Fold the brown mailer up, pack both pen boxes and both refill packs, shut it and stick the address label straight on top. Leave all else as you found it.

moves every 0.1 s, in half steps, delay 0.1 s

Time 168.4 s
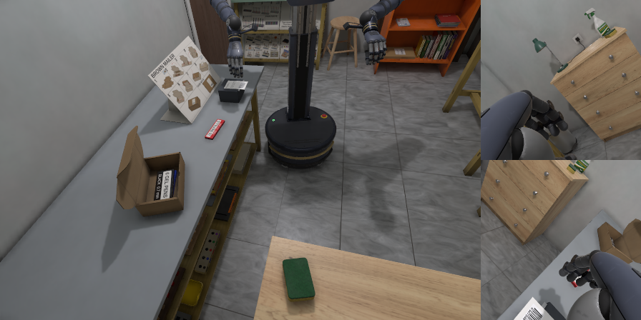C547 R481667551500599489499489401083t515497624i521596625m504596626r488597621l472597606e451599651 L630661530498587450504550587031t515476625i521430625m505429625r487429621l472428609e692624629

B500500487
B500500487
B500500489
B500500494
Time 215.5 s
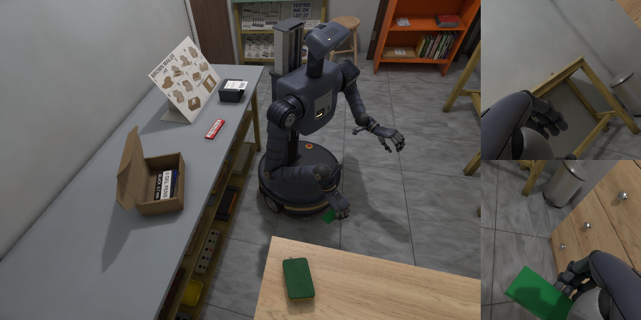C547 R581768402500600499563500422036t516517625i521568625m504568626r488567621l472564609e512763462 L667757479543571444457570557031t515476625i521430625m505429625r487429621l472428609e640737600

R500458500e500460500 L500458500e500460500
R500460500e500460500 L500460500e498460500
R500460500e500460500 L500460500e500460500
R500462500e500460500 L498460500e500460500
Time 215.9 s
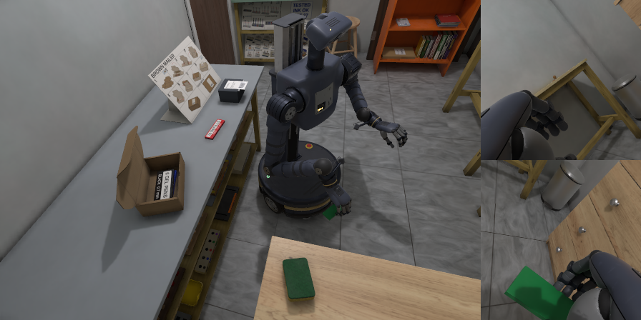C547 R581758402500600499563500422036t516517625i521568625m504568626r488567621l472564609e512752462 L667747479543571444458570557031t515476625i521430625m505429625r487429621l472428609e640726600

R500462500e500460502 L498460500e500460500
R500458500e500460500 L500458500e500458500
R500458500e500458500 L500460500e500458500
R500460500e498458500 L500460500e498458500
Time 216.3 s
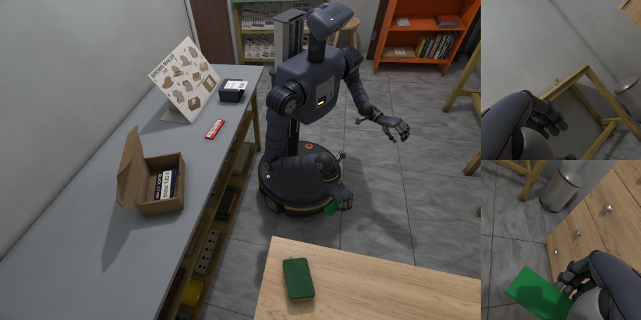C547 R581749402500600499563500422036t516517625i521568625m504568626r488567621l472564609e512743461 L667738479543571444458570557031t515476625i521430625m505429625r487429621l472428609e640717600

R498458500e500458500 L500458500e500458500
R498458500e500458500 L500458500e500458500
R500458500e500458500 L500460500e498458500
R500458500e500458500 L500458500e500458500
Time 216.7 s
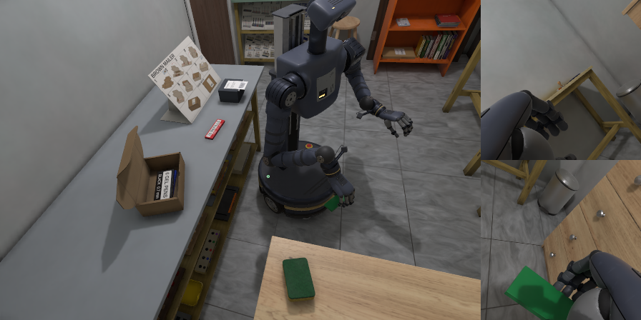C547 R580741402500600499563500422036t516517625i521568625m504568626r488567621l472564609e512736462 L667730479543571444458570557031t515476625i521430625m505429625r487429621l472428609e640710600

R500458500e500458500 L500458500e500458500
R500460500e500458500 L500460500e498458500
R500458500e500458500 L500458500e500458500
R500458500e500458500 L500458500e500458500
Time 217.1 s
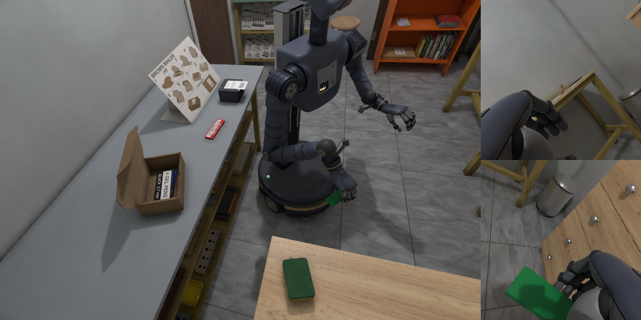C547 R580732402500600499563500422036t516517625i521568625m504568626r488567621l472564609e512726462 L667721479543571444458570557031t515476625i521430625m505429625r487429621l472428609e640701600

R500456500e502458498 L500456500e500458500
R500460500e500460500 L500460500e498460500
R500458500e500460500 L500458500e500460500
R500458500e500460500 L500458500e500458500
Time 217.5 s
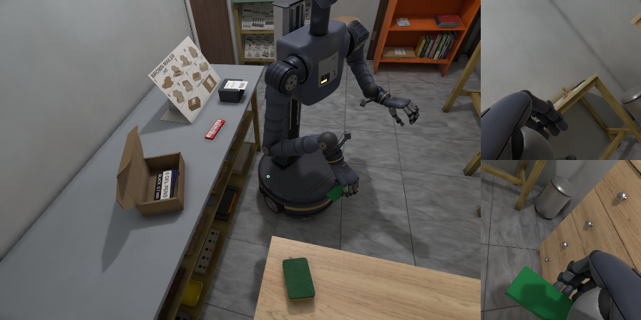C547 R580723402500600499563500422036t516517625i521568625m504568626r488567621l472564609e512717462 L667712479543571444458570557031t515476625i521430625m505429625r487429621l472428609e640692600

R500456500e500458498 L500458500e500458500
R500458500e500458500 L500458500e500458500
R500460500e500458502 L500460500e500458500
R500460500e500458502 L500458500e500458500
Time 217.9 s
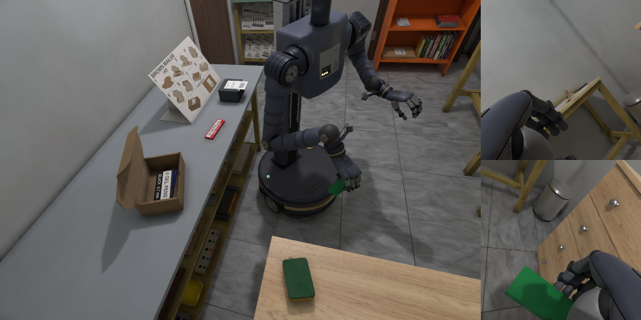C547 R581712402500600499563500422036t516517625i521568625m504568626r488567621l472564609e512706462 L667701479543571444458570557031t515476625i521430625m505429625r487429621l472428609e640681600

R500458500e500458500 L500458500e500458500
R500456500e500458498 L500456500e500458500
R500456500e500458498 L500458500e500458500
R500460500e500458500 L500460500e498458500
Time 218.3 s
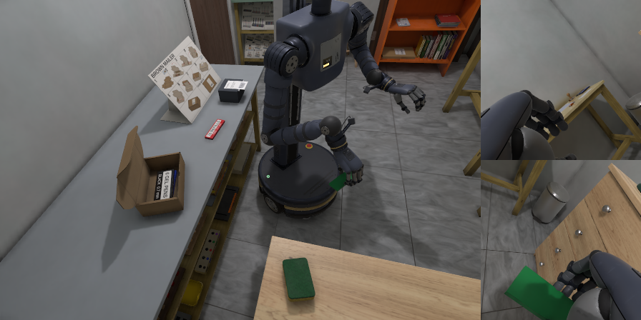C547 R581703402500600499563500422036t516517625i521568625m504568626r488567621l472564609e512697461 L667692479543571444458570557031t515476625i521430625m505429625r487429621l472428609e640671600

R500460500e500458502 L500460500e498458500
R500460502e500458502 L498460500e498458500
R500464500e498458504 L498464500e496460500
R500472500e496462506 L500472500e494464500
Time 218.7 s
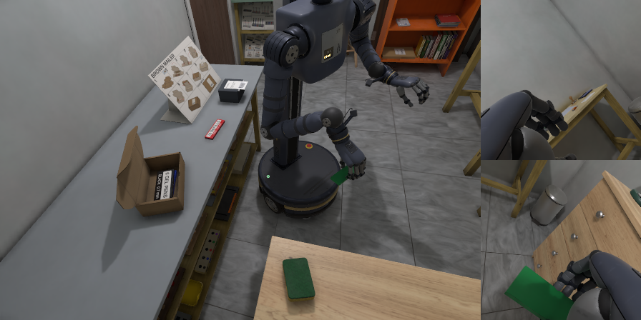C547 R581695402500600499563500422036t516517625i521568625m504568626r488567621l472564609e512690462 L667684479543571444458570557031t515476625i521430625m505429625r487429621l472428609e640665600

R500478500e498472504 L500480500e496474500
R500484500e500484500 L500486502e500484500
R500490500e500492498 L500490502e500492502
Re500498498
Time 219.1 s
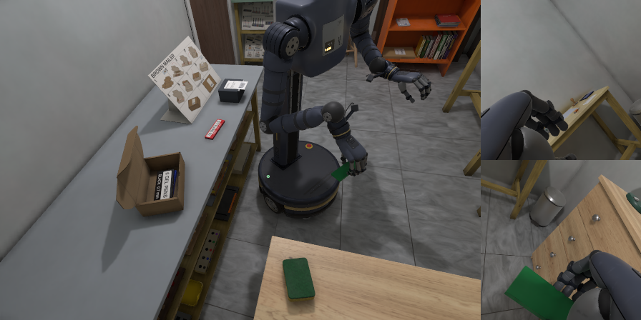C547 R581690402500600499563500422036t516517625i521568625m504568626r488567621l472564609e512683463 L667679479543571444458570557031t515476625i521430625m505429625r487429621l472428609e639658601

hold
hold
hold
R500496500 L500496500
R500484500e500484500 L500484500e502484498
